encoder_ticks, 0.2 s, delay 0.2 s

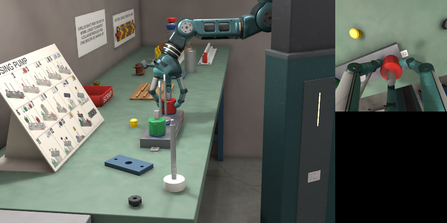R joints -71 -4 95 19 -55 149, 162 328 66, 0 0 -100, 10 -99 0, 43, tips 0 -29 152, 26 15 152, -26 15 152. Torso joints 837. Base. Camera -1168 889 477, 88 -37 -29, -39 -92 -3
1241,2002,3127,2268,1420,3745,43,0,-29,152,26,15,152,-26,15,152,837,0,0,2048

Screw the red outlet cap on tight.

1203,1990,3139,2124,1465,3979,28,0,-15,147,9,5,144,-9,6,145,837,0,0,2048
